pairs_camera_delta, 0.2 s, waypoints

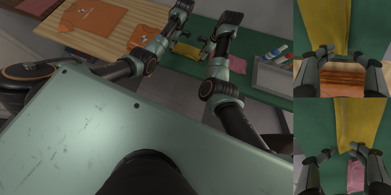R 357 -264 643, 3 25 97, 43 -88 22, 36, tips 0 -27 146, 12 26 146, -12 26 147. L 176 -348 671, 3 25 97, -43 87 -22, 35, tips 0 27 145, 12 -26 147, -12 -26 147. Base. Camera 563, 0 -31 -95

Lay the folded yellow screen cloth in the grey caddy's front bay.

R: position x=+0 y=+3 z=+12 rotation rx=+0.4 ry=+0.0 rz=+0.0 grip=-1 thumb thumb_x=+0 thumb_y=+2 thumb_z=+0 index index_x=+0 index_y=-2 index_z=+0 middle middle_x=+0 middle_y=-2 middle_z=+0 | L: position x=+0 y=+4 z=+12 rotation rx=+0.3 ry=+0.2 rz=-0.1 grip=-1 thumb thumb_x=+0 thumb_y=-2 thumb_z=+0 index index_x=+0 index_y=+2 index_z=+0 middle middle_x=+0 middle_y=+2 middle_z=+0 | base forward=+0 left=+0 turn_left=+0.0
